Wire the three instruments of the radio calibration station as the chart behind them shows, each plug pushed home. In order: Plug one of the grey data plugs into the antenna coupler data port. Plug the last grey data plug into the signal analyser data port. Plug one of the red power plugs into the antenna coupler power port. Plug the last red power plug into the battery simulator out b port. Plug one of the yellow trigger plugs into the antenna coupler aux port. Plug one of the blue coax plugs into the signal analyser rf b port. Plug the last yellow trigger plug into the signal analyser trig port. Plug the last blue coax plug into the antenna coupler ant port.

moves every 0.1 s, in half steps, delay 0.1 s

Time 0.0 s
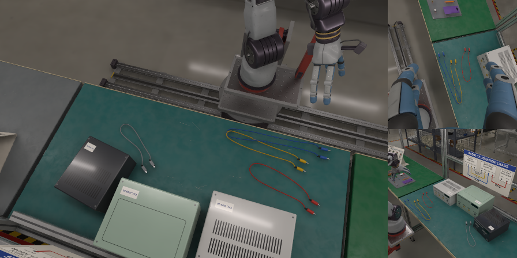C566 R591673360526587457444478420126t518426647i518574647m482574647r482426647e540617474

hold
R494504499t500504500i500496500m500496500r500504500
R483508497t500507500i500493500m500493500r500507500
R483508497t500510500i500490500m500490500r500510500
R491504499t500510500i500490500m500490500r500510500
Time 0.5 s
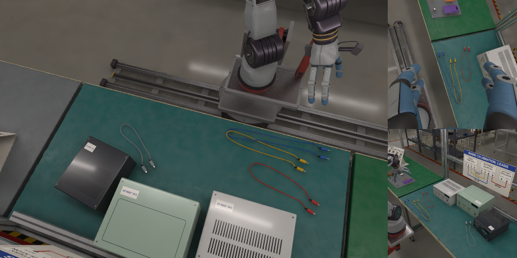C566 R589674359526587457444478420120t518432647i518568647m482568647r482432647e542617475

R497502501t500509500i500490500m500490500r500510500
Rt500506500i500490500m500490500r500510500
Rt500505500i500489500m500489500r500511500
Rt500505500i500489500m500489500r500511500
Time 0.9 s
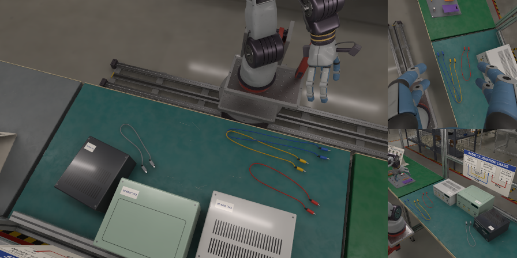C566 R588675359526587457444478420097t518443647i518555647m482555647r482445647e543617476

R500494500t500507500i500489500m500489500r500511500
R500484500t500508500i500489500m500489500r500511500e503482502
R501472503t500508500i500489500m500489500r500511500e509466505
R501462503t500508500i500489500m500489500r500511500e515452506
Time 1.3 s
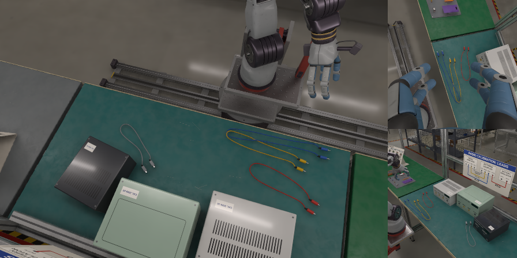C566 R588672359526587457444478420075t518451647i518542647m482542647r482458647e543617476

R502454501t500508500i500489500m500489500r500511500e515450506
R502444501t500508500i500488500m500488500r500512500e517450507
R501448503t500509500i500488500m500488500r500512500e517450507
R499454502t500510500i500494500m500494500r500506500e519450507
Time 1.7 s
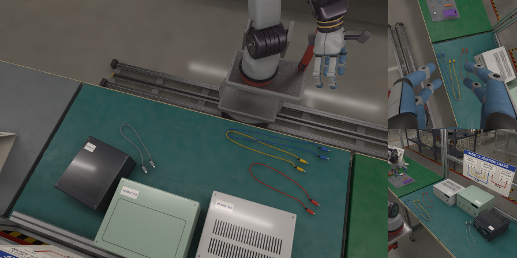C566 R589662360526587457444478420051t518461647i518529647m482529647r482471647e546607477

R499458502t500511500i500494500m500494500r500506500e518448506
R500456500t500511500e519448507
R502454501t500506500e519448507
R502458501t500506500e520448505
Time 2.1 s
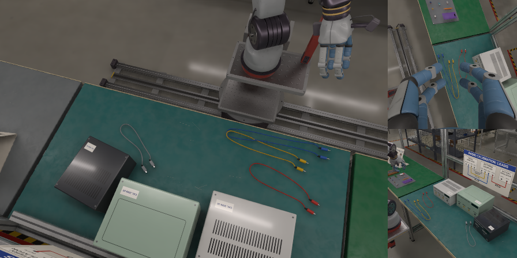C566 R589653360526587458444478420031t518475647i518522647m482522647r482478647e550596479

R500458500e520448505
R500456500e520448505
R500458500e520448505
R499458502e520448505
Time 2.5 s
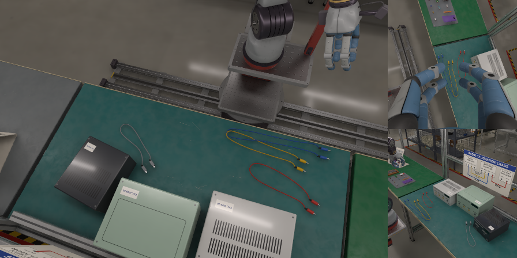C566 R589645360526587458444478420026t518479647i518521647m482521647r482479647e554586479

R500458500e520448505
R500458500e521448503
R500458500e521446503
R500458500e522444501
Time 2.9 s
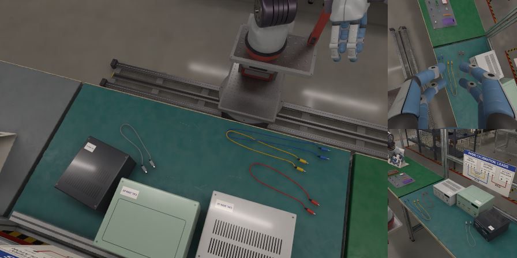C566 R589636361526587458444478420026t518479647i518521647m482521647r482479647e558575480

R499456497e522444501
R498460496e522444499
R499466495e523446497
R499476495e519456495
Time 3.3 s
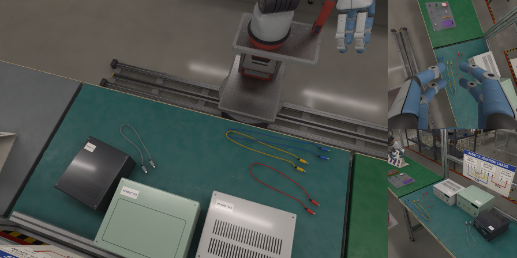C566 R589627360526587458444478420026t518479647i518521647m482521647r482479647e563564480

R499490495e510476494
R498498496
hold
hold
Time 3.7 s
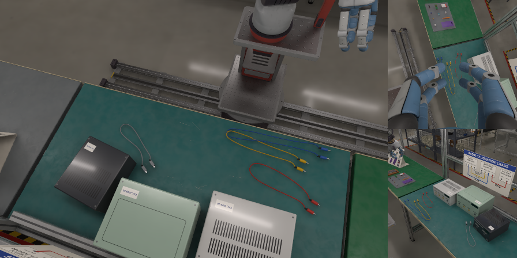C566 R588625359526587458444478420026t518479647i518521647m482521647r482479647e566558479

hold
hold
B500494500
B500482500
B500466500
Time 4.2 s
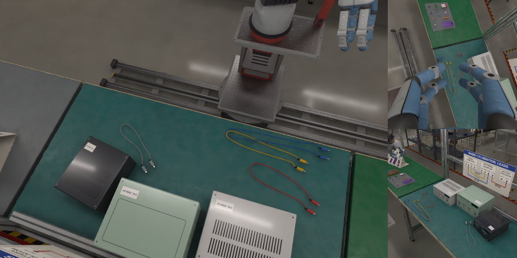C566 R587625360526587458444478420026t518479647i518521647m482521647r482479647e565558479

B500453500
B500443501
B500438501
B500437501
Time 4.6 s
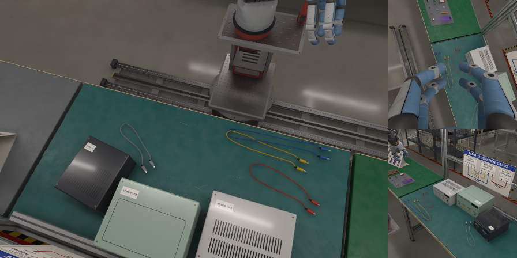C566 R569625366526587458444478420026t518479647i518521647m482521647r482479647e549558485

B500441500
B500449500
B500461500
B500476500
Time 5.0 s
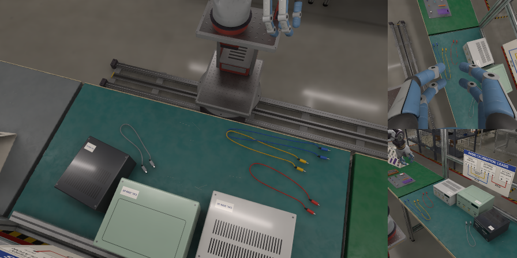C566 R547625373526587457444478420026t518479647i518521647m482521647r482479647e526558492

hold
R503500499
hold
hold
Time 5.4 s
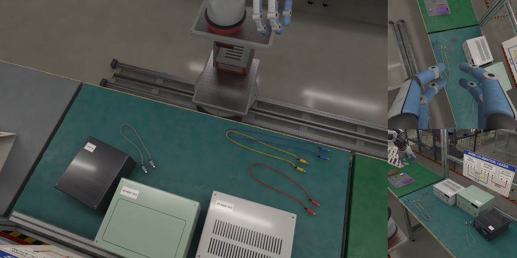C566 R543625374526587458444478420026t518479647i518521647m482521647r482479647e520558494

hold
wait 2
R495502497500502500500
R484508488499506502500
R468516475498512503500
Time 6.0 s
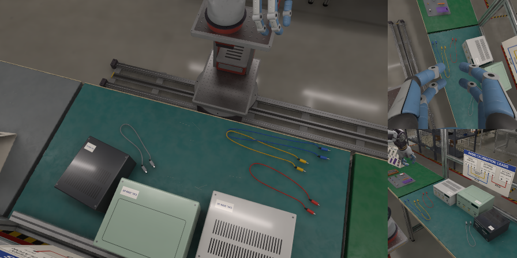C566 R543625374526587457443478421026t518479647i518521647m482521647r482479647e520558494

R451524465499518506500
R434530455499524506500
R417536447498530508500
R400544442496534511500
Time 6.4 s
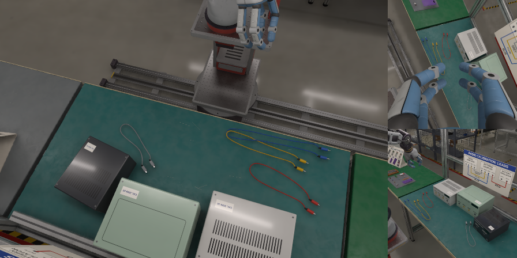C566 R531630366517587454434475429026t518479647i518521647m482521647r482479647e522557489

R383552439495536513500
R372558437494538515500
R367564439494536515500
R367566443493534517500
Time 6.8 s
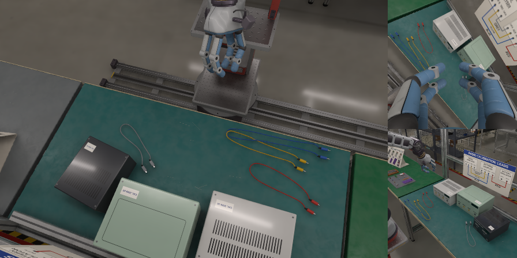C566 R507641354497586449421467448026t518479647i518521647m482521647r482479647e522556475

R365572446491530516500
R366576452492528514500
R367582457491524511500
R372586462489520510500
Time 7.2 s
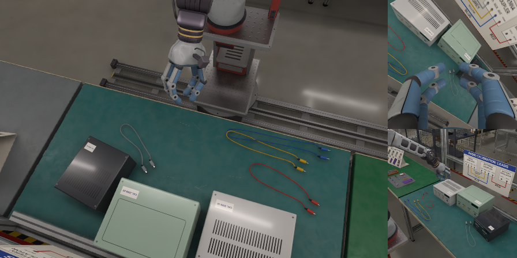C566 R483654344481583448416459465026t518479647i518521647m482521647r482479647e517557457

R378592471489516507500
R386600477489514503500
R395604485489510498500
R405608493490508494500
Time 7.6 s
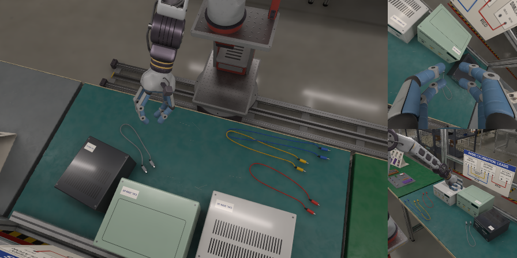C566 R456675337471578445414453479026t518479647i518521647m482521647r482479647e506563438

R417608503490506489500
R429610510490504485500
R445610519490502481500
R460608525491500479500
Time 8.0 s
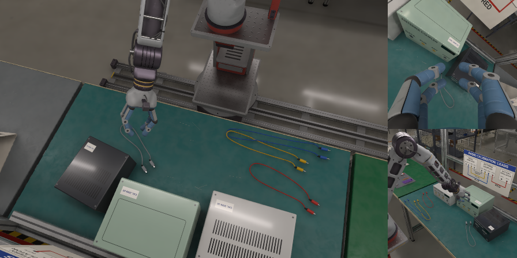C566 R440698338475577441410460486026t518479647i518521647m482521647r482479647e490573424

R474604529492500474500
R485598530493500473500
R492590534493500473500
R499578537495500474500
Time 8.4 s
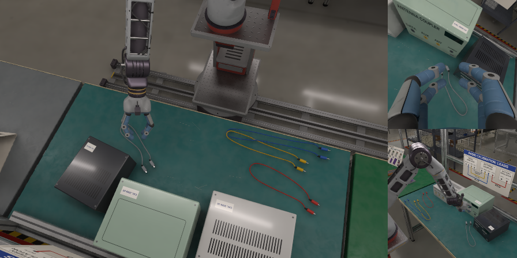C566 R436718344489577437404476487026t518479647i518521647m482521647r482479647e474585417

R506568534496500475500
R508558530497500477500
R507548527498500480500
R509538524497500485500
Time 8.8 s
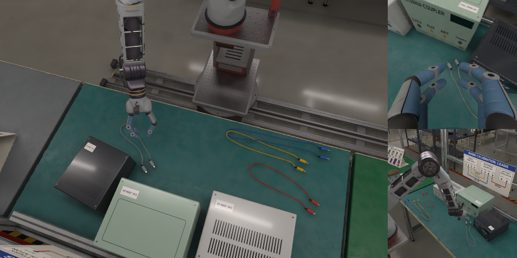C566 R437732350502576435401492488026t518479647i518521647m482521647r482479647e462595415

R509526517498500487500
R506518510498500492500
R501508505
hold
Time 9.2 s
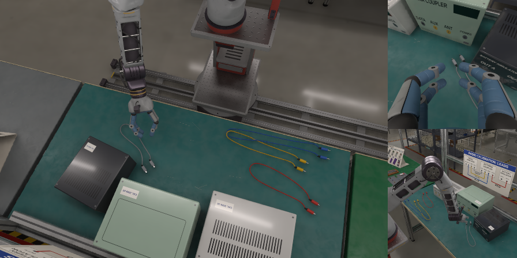C566 R439737353507574433401499489026t518479647i518521647m482521647r482479647e457600415

hold
hold
R499514490496496500500
R498528480489492498500
R496540475482486499500
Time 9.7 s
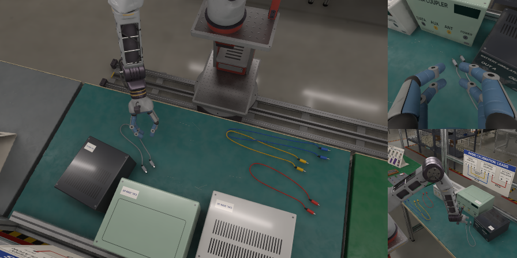C566 R439738352509573432401499487026t518479647i518521647m482521647r482479647e456602415

R495542474477482500500
R494546471474480501500
R494546471474480501500
R496542472475480499500
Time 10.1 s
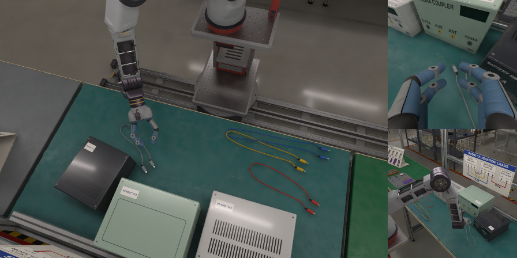C566 R438747346518561423403496475026t518479647i518521647m482521647r482479647e448615411

R495542474479482500500
R496540472484488500500
R496538472488492500500
R496530475
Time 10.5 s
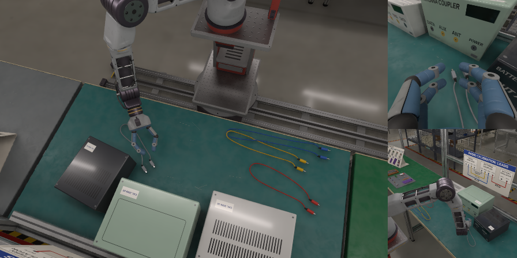C566 R437755340527551418407493465026t518479647i518521647m482521647r482479647e442631409

R498522480
R498512487
hold
hold
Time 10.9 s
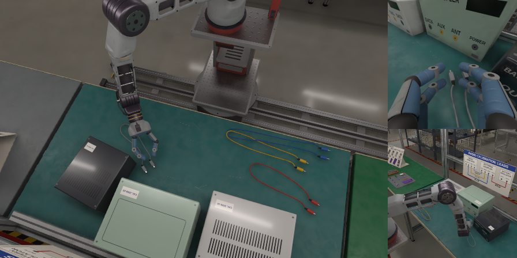C566 R437759337528549418407492464026t518479647i518521647m482521647r482479647e442638407

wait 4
R501502498t500502500i500498500m500498500r500502500
R501506498
R501510498500502500500
R501510498
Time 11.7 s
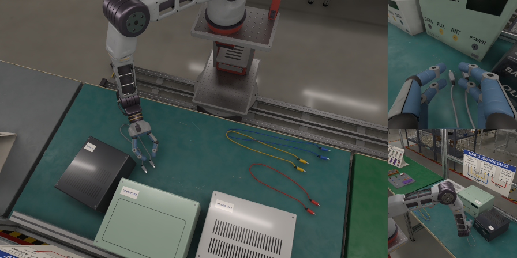C566 R437760336527549417407492464023t518481647i518519647m482519647r482481647e442638406

R502510497499502502500
R500510496499502502500
R500510496500504500500
R499510497
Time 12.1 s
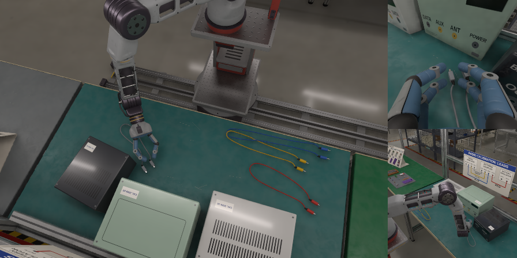C566 R437762336526549417406491466022t518481647i518519647m482519647r482481647e442640405

R502510497500502500500
R502510497500502500500
R502508497
R501508498500502500500
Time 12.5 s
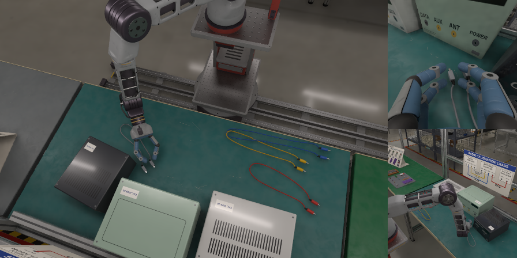C566 R437764335524549416406492468022t518481647i518519647m482519647r482481647e442642405

R502508497497502501500
R502508497
R499508497
R499508497
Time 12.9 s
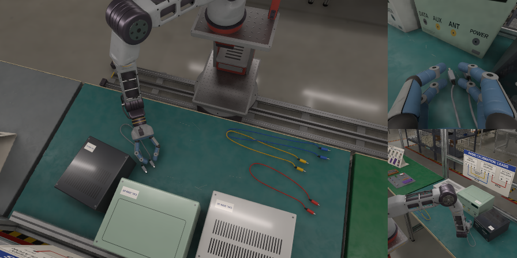C566 R437765334523548416405491469022t518481647i518519647m482519647r482481647e442644404

R499508497
R502508497
R502506497
R500500500
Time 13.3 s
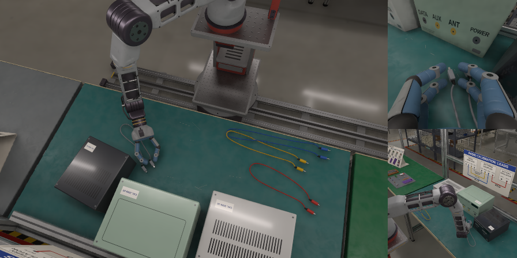C566 R437766334524548416405491469022t518481647i518519647m482519647r482482647e442645404

Rr500499500
hold
hold
hold
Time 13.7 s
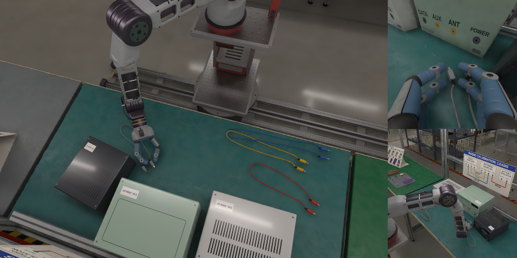C566 R437766334523548416405491469022t518481647i518519647m482519647r482481646e442645404

hold
hold
R501502498t500503499i500497499m500497499r500501500
Rt500506499i500494499m500494499r500504500
Rt500506500i500494500m500494500
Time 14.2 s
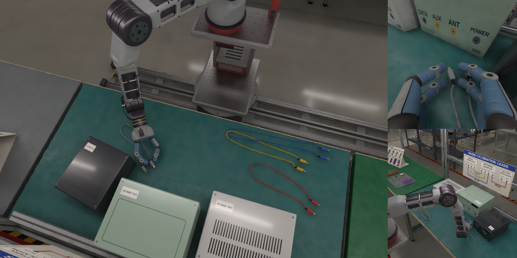C566 R437766334523548416405491469022t518481647i518519647m482519647r482481646e442645404

R500502500t500504500r500504500
Rt500504500i500496500m500496500r500505500
Rt500505500i500495500m500495500r500505500
Ri500495500m500494500r500506500
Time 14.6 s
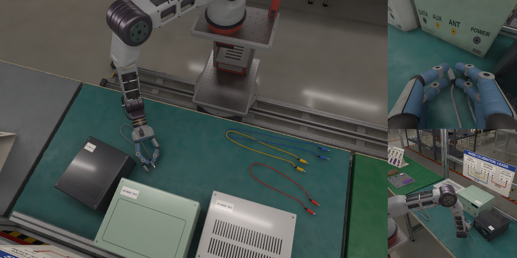C566 R438766334524548416405491469009t518488646i518513647m482513647r482483647e442645404

Rt500505500i500495500m500499500r500506500
Rt500505500i500495500r500507499
Rt500505500i500494500r500503499
Rt500505500i500494500
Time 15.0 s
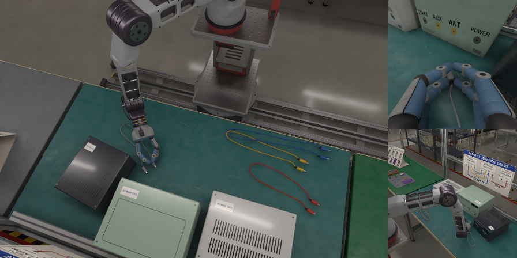C566 R438766334524548416405491468000t518494647i518508647m482510647r482486648e442645404

Rt500502499i500496498m500498499r500504498
Rt500505497i500492496m500493497r500509497
hold
Rm500494498
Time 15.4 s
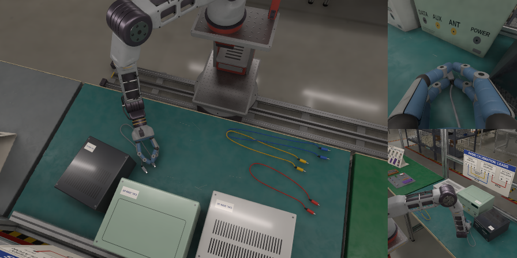C566 R438766334524548416405491469000t518494648i518507648m482510647r482486647e442645404

Rt500518490i500475485m500477488r500524488
Rt500529480i500459469m500461473r500540473
Rt500535473i500452457m500455462r500546462
Rt500534474i500453458
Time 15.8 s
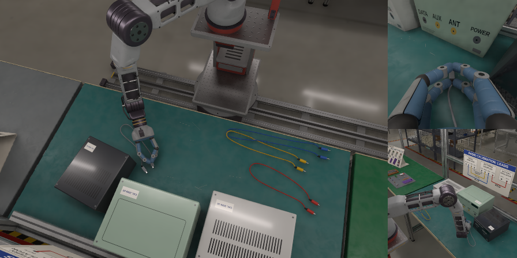C566 R437767334523548416405491469000t518496646i518506647m482507646r482491646e442646404

Rt500533475m500456463
hold
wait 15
R504480498
R511458493502502501500
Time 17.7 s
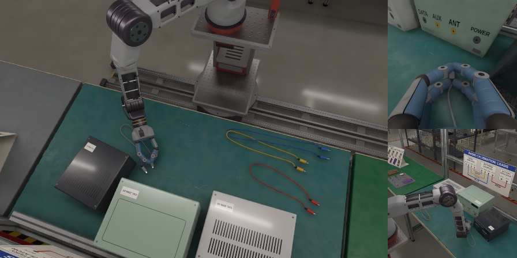C566 R437767334523548416405491469000t518497645i518506647m482507645r482491646e442645404

R525438489500504512500r500545463
R540436486501508522500
R553444485501510531500
R559458481500512535500
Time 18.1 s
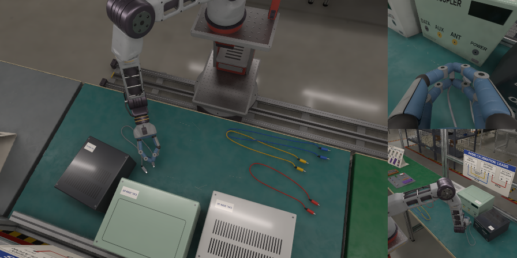C566 R441758333519550415405486471000t518497645i518506647m482507645r482491646e448633401

R564474482500512539500
R565482484500514539500
R562492485501514538500
R560496484501514538500
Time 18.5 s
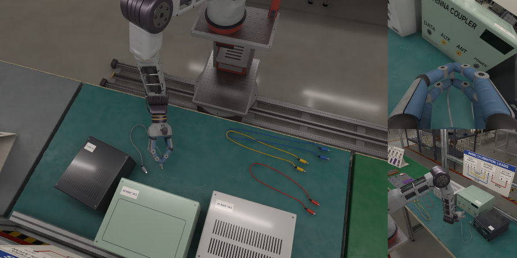C566 R452750329499553415410463478000t518497645i518506647m482507645r482491646e463623392

R560500484500514539500
R559504486500514539500
R556508487500514539500
R557508485501514538500
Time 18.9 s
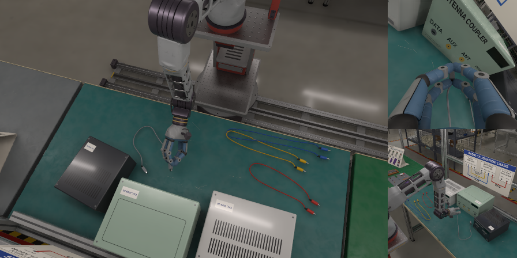C566 R465749326475549417423438486000t518497645i518506647m482507645r482491646e482624381

R557510485501514538500
R556510484498514538500
R556512484498514538500
R557512485500514539500
